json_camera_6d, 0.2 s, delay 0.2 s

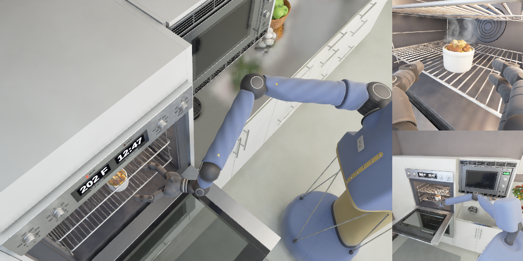R -237 227 1542, -98 -6 17, 14 -84 53, 127, tips 0 -76 177, 15 74 178, -15 74 178. Camera 2624, 0 -53 -85
{"arm": {"position": [-0.237, 0.227, 1.542], "rotation": [-0.107, -0.541, -0.834, 0.144, -0.838, 0.526], "gripper": 0.127, "thumb": [0.000, -0.076, 0.177], "index": [0.015, 0.074, 0.178], "middle": [-0.015, 0.074, 0.178]}}

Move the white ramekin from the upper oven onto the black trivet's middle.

{"arm": {"position": [-0.268, 0.229, 1.552], "rotation": [-0.107, -0.541, -0.834, 0.143, -0.839, 0.526], "gripper": 0.111, "thumb": [0.000, -0.069, 0.177], "index": [0.015, 0.064, 0.178], "middle": [-0.015, 0.064, 0.178]}}
